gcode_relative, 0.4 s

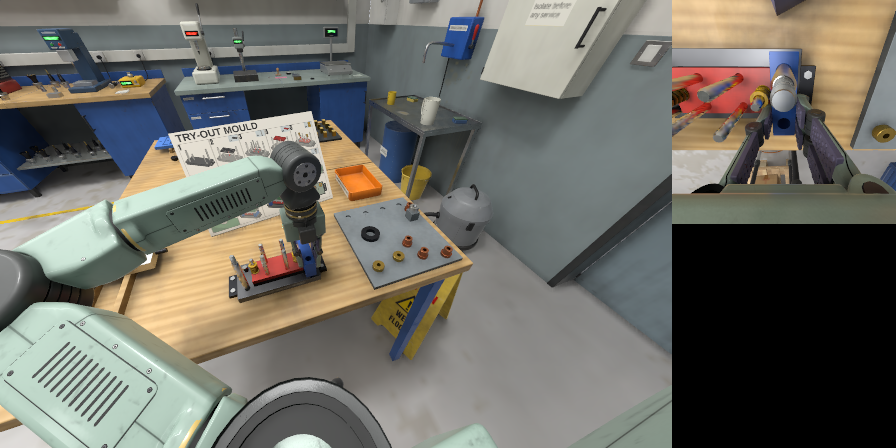R 584 -78 63, -1 0 -100, 0 -100 0, 25. Base. Camera 235 -28 495, 69 -24 -68, -33 -94 0

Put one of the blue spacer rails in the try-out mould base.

G91 G1 X-0.1 Y0.1 Z-1.0 A0.0 B0.0 C0.0 S40.7
